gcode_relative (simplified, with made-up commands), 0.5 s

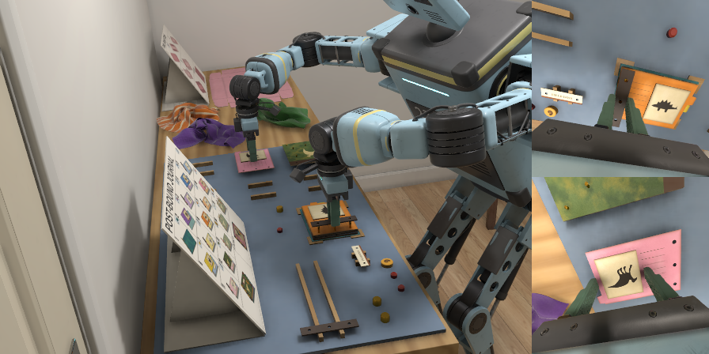R 459 -453 38, 1 0 -100, 31 95 0, 80. L 478 62 60, 0 1 -100, -31 -95 -1, 19. Base. Camera 1072 1084 763, -35 -83 -44, -90 43 -9

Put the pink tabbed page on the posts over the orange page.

T1 G91 G1 X0.1 Y-0.2 Z-3.2 A0.0 B0.0 C0.0 S58.0
T2 G91 G1 X-0.7 Y-0.5 Z-9.9 A0.0 B0.0 C0.0 S10.2
